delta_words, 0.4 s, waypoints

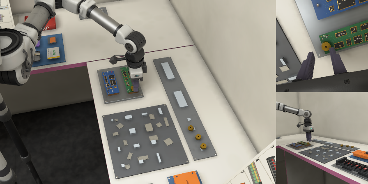R -16 962 948, 0 100 0, -14 0 99, 34. Base. Camera 1018, 0 73 69, 100 0 0

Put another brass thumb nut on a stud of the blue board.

R right 45 down 1 near 42 tipnear 1 ccw 40 tipright 3 B500500500
